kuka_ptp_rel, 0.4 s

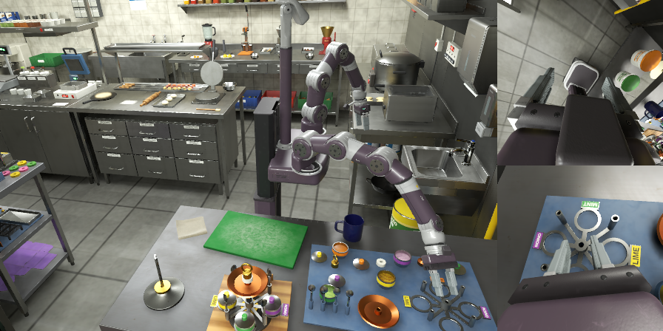R joints 29 75 7 58 -85 29 -63, 565 -589 68, 23 -68 -70, -95 -32 0, 39. L joints 46 5 27 114 22 33 -45, 318 388 233, 18 -11 -98, 32 -93 16, 94. Torso joints 828. Base. Camera 160 -1511 1041, -23 84 -50, 97 23 -5

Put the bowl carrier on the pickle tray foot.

R: PTP_REL {A1 1.06, A2 7.40, A3 -3.02, A4 -6.50, A5 3.03, A6 -0.86, A7 -4.16}
L: PTP_REL {A1 0.05, A2 0.00, A3 0.01, A4 -0.01, A5 0.03, A6 0.00, A7 -0.07}
